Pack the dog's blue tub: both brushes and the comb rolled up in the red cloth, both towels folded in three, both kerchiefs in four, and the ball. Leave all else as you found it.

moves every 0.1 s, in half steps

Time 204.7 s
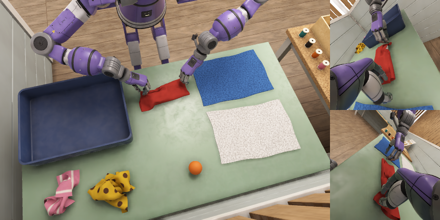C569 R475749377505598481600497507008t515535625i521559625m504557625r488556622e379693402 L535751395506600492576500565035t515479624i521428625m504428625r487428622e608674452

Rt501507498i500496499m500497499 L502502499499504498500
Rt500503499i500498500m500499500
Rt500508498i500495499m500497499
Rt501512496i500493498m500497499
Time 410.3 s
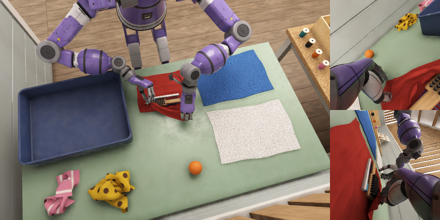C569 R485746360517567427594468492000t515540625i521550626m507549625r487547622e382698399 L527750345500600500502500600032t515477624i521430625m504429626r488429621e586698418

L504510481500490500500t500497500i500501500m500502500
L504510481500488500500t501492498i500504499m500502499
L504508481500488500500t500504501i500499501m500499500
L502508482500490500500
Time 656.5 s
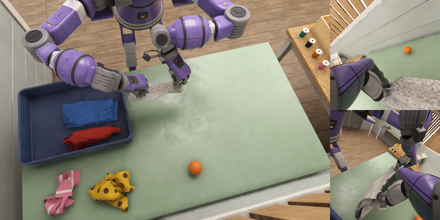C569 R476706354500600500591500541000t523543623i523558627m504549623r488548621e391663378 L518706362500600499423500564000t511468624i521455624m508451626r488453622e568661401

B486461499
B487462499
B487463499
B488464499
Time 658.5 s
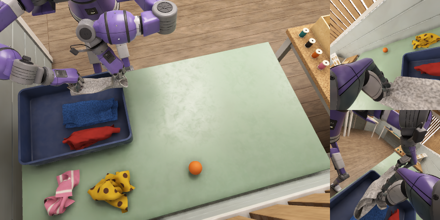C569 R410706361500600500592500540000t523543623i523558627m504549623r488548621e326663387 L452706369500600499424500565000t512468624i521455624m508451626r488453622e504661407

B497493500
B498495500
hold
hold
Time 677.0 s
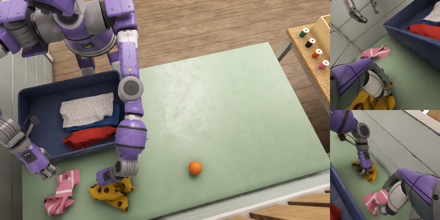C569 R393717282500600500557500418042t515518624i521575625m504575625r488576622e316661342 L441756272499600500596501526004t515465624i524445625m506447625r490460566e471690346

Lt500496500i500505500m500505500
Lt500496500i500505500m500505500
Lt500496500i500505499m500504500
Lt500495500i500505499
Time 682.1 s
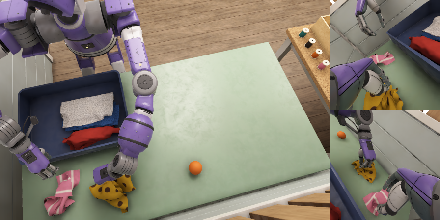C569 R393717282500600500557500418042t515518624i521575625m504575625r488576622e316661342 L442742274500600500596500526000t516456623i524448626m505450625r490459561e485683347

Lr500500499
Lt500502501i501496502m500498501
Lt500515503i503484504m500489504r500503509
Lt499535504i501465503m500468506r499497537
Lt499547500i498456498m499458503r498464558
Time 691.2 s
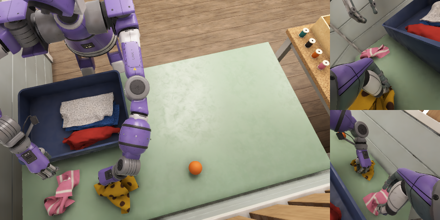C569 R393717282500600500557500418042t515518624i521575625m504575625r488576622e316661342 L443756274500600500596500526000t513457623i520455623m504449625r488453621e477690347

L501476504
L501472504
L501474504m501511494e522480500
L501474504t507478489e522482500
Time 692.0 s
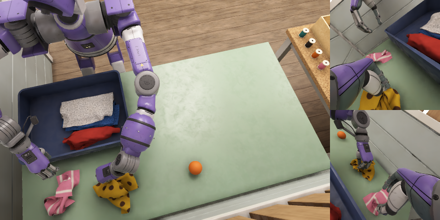C569 R393717282500600500557500418042t515518624i521575625m504575625r488576622e316661342 L443746275500600500596500526000t511453621i520455623m502448626r488453621e487685348

hold
hold
L500500500
L503494501
L505482504
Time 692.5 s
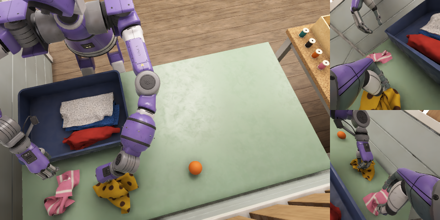C569 R393717282500600500557500418042t515518624i521575625m504575625r488576622e316661342 L444745275500600500596500526000t511453622i520455623m502448626r488453621e487685348

L506474506
L506472506
L508474504
L508474504
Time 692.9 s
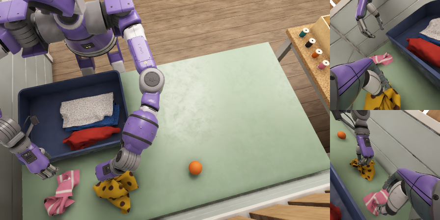C569 R393717282500600500557500418042t515518624i521575625m504575625r488576622e316661342 L445739277500600500596500526000t511453621i520455623m502448626r488453621e491682349

L509472506
L507472507
L506474506
L506474506
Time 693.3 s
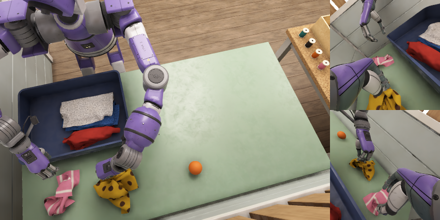C569 R393717282500600500557500418042t515518624i521575625m504575625r488576622e316661342 L447733278500600500596500526000t511453621i520455623m502448626r488453621e495679350

L505478504
hold
hold
hold
hold
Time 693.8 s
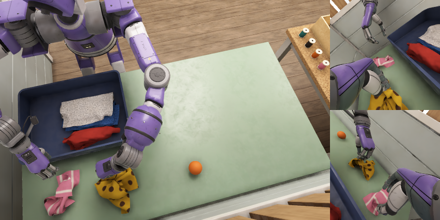C569 R393717282500600500557500418042t515518624i521575625m504575625r488576622e316661342 L447731278500600500596500526000t511453621i520455623m502448626r488453621e496678350

hold
L501480502498500501500
L502460503496500501500e518476505
L505452504496498501500e521472510
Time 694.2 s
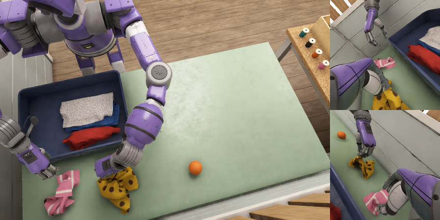C569 R393717282500600500557500418042t515518624i521575625m504575625r488576622e316661342 L447725278500600498596501526000t511453621i520455623m502448626r488453621e498676351

L506452506494498502500e524474510
L507454507494498502500
L508456509494498502500
L509452506494496502500
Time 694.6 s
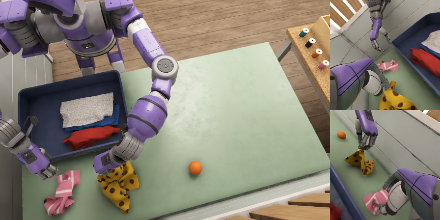C569 R393717282500600500557500418042t515518624i521575625m504575625r488576622e316661342 L449715280498600493596504528000t511453621i520455623m502448626r488453621e504670353

L510454508493496500500
L510454508491496501500
L511456509491496501500
L514452510491496501500e525474519
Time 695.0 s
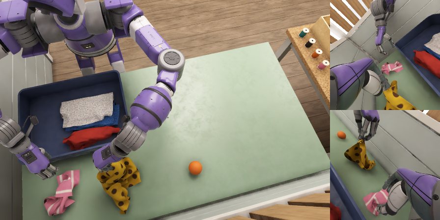C569 R393717282500600500557500418042t515518624i521575625m504575625r488576622e316661342 L452705281498599486595506531000t511453621i520455623m502448626r488453621e509666357

L515448512491496501500
L519446514488496501500
L522448514488494501500
L525448515488494501500
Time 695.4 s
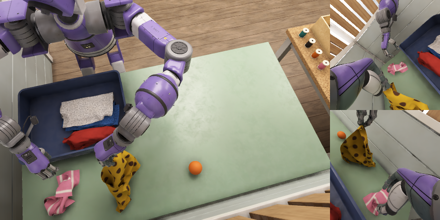C569 R393717282500600500557500418042t515518624i521575625m504575625r488576622e316661342 L456693284498597478593509534000t511453621i520455623m502448626r488453621e515661362

L526450516488494501500
L527448518487492502500e530478533
L528450520486492500500e530476538
L529452521487492499500
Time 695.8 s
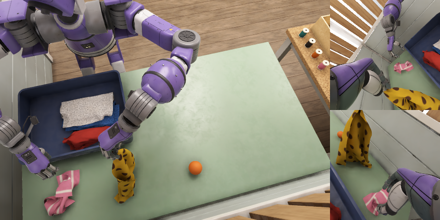C569 R393717282500600500557500418042t515518624i521575625m504575625r488576622e316661342 L462682288500594467591513538000t511453621i520455623m502448626r488453621e522657370

L532454522488492501500
L533458524487492502500
L534460525487490499500
L537460530487488499500
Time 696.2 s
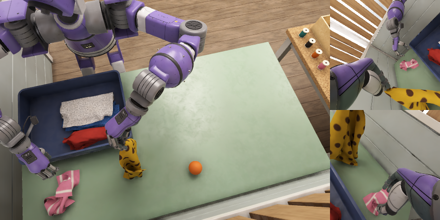C569 R393717282500600500557500418042t515518624i521575625m504575625r488576622e316661342 L469672293503591458588517543000t511453621i520455623m502448626r488453621e528655379

L539462536488488501500
L540466541489488502500
L541468542489488502500
L543470546490486500500e525494565
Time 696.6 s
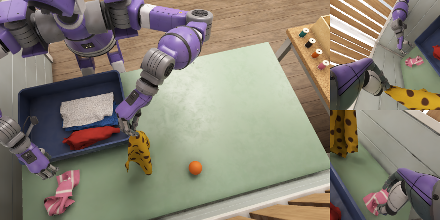C569 R393717282500600500557500418042t515518624i521575625m504575625r488576622e316661342 L479665301506587450584523550000t511453621i520455623m502448626r488453621e534654391

L540476548491486501500
L539478551491486501500
L542480551493488500500
L541482550494488502500
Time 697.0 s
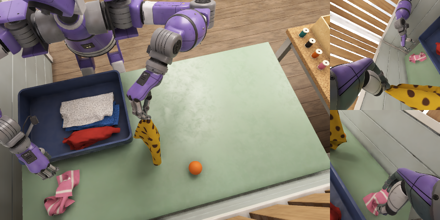C569 R393717282500600500557500418042t515518624i521575625m504575625r488576622e316661342 L488660312511583446578527556000t511452621i520455623m502449626r488453621e539655405

L537486547494486502500
L523492530i499512494
hold
hold
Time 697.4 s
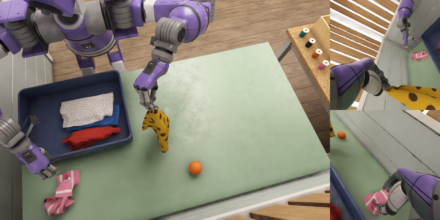C569 R393717282500600500557500418042t515518624i521575625m504575625r488576622e316661342 L492658317513582444575529560000t511452621i521456623m502449626r488453621e540657413

hold
L500500500
hold
hold
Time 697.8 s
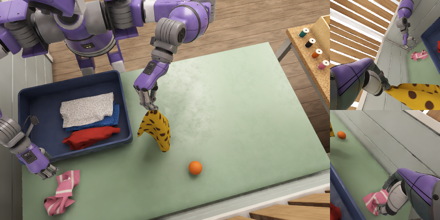C569 R393717282500600500557500418042t515518624i521575625m504575625r488576622e316661342 L492658317513582445575528560000t511452621i521456623m502449626r488453621e540657413

L500500500
hold
hold
hold
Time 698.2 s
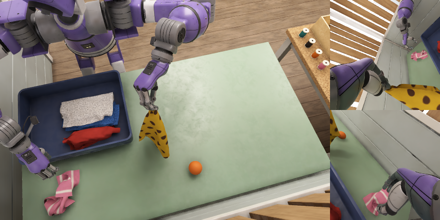C569 R393717282500600500557500418042t515518624i521575625m504575625r488576622e316661342 L492658317513582445575528560000t511452621i521456623m502449626r488453621e540657413

hold
hold
hold
hold
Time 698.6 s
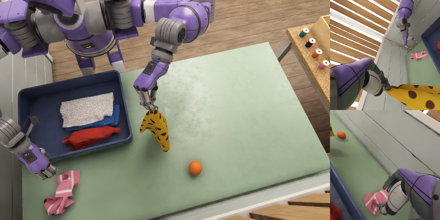C569 R393717282500600500557500418042t515518624i521575625m504575625r488576622e316661342 L492658317513582445575528560000t511452621i521456623m502449626r488453621e540657413

hold
hold
hold
hold
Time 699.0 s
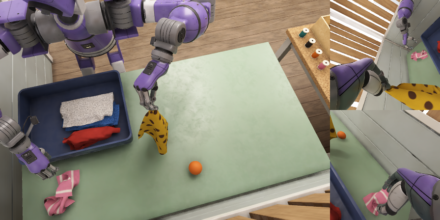C569 R393717282500600500557500418042t515518624i521575625m504575625r488576622e316661342 L492658317513582445575528560000t511452621i521456623m502449626r488453621e540657413

hold
hold
hold
hold
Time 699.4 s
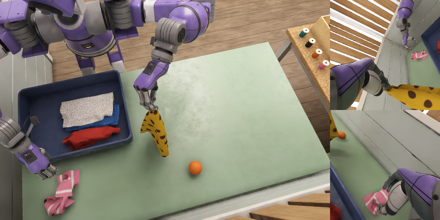C569 R393717282500600500557500418042t515518624i521575625m504575625r488576622e316661342 L492658317513582445575528560000t511452621i521456623m502449626r488453621e540657413

hold
hold
hold
hold
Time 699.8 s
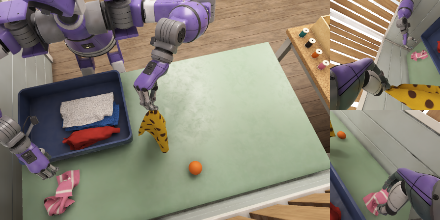C569 R393717282500600500557500418042t515518624i521575625m504575625r488576622e316661342 L492658317513582445575528560000t511452621i521456623m502449626r488453621e540657413

hold
hold
hold
hold
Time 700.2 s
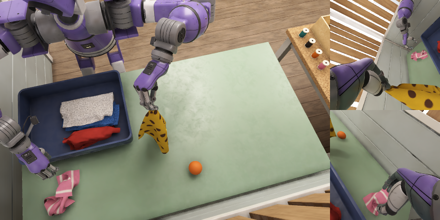C569 R393717282500600500557500418042t515518624i521575625m504575625r488576622e316661342 L492658317513582445575528560000t511452621i521456623m502449626r488453621e540657413

hold
hold
hold
hold
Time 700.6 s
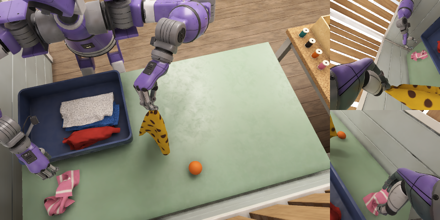C569 R393717282500600500557500418042t515518624i521575625m504575625r488576622e316661342 L492658317513582445575528560000t511452621i521456623m502449626r488453621e540657413

hold
hold
hold
hold
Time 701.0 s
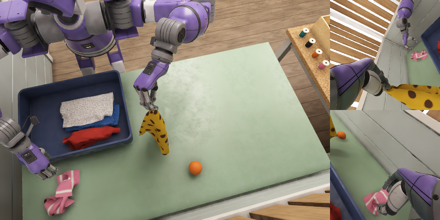C569 R393717282500600500557500418042t515518624i521575625m504575625r488576622e316661342 L492658317513582445575528560000t511452621i521456623m502449626r488453621e540657413

hold
hold
hold
hold
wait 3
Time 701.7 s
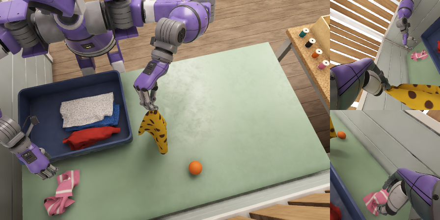C569 R393717282500600500557500418042t515518624i521575625m504575625r488576622e316661342 L492658317513582445575528560000t511452621i521456623m502449626r488453621e540657413

B500503500
B500506500
B500510500
B500513500
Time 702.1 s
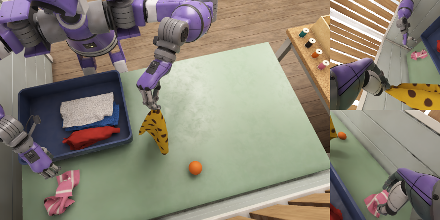C569 R396717283500600500557500418042t515518624i521575625m504575625r488576622e318661343 L495658318513582445575528560000t511452621i521456623m502449626r488453621e543657414

B500517500
B500520500
B500523501
B501526501
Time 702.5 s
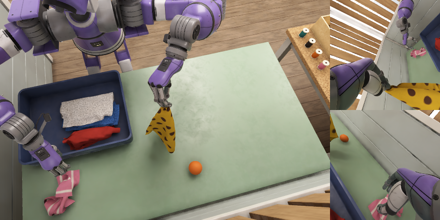C569 R405717285500600500557500418042t515518624i521575625m504575625r488576622e327661344 L504658320513582445575528560000t511452621i521456623m502449626r488453621e551657416

B501528500
B500531500
B500533501
B501535501
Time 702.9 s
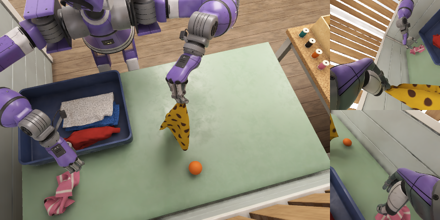C569 R419717288500600500557500418042t515518624i521575625m504575625r488576622e340661347 L517658323513582445575528560000t511452621i521456623m502449626r488453621e564657419

L503500501498500501500 B501536500
B500538500
B500539501
B501539501
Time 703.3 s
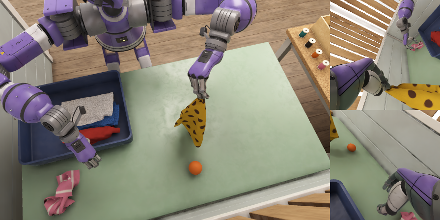C569 R436717291500600500557500418042t515518624i521575625m504575625r488576622e356661350 L534658327513582444575529560000t511452621i521456623m502449626r488453621e580657423

B501538500
B500538500
L497500499 B500538501
B501537501
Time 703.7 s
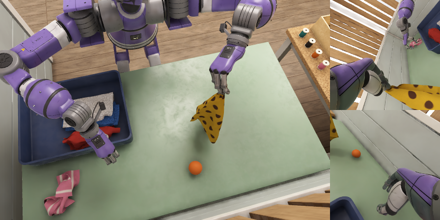C569 R452717295500600500557500418042t515518624i521575625m504575625r488576622e372661354 L551658331513582444575529560000t511452621i521456623m502449626r488453621e596657426

B501536500
B501535500
B500533501
B500530501
